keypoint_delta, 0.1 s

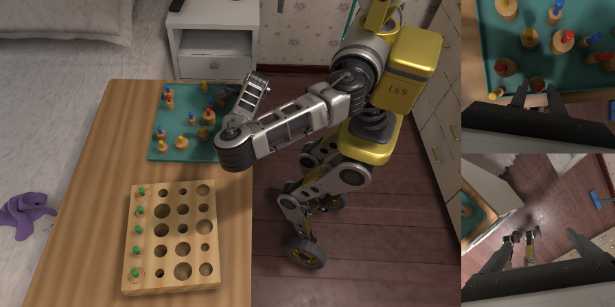R 200 673 1188, 0 100 0, 46 0 89, 110. L 6 859 758, -29 95 10, 32 0 95, 36. Base. Camera 923, -1 80 60, 100 1 0

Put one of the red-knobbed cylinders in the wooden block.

R500500500 L500500500488500466512500534 B500500500
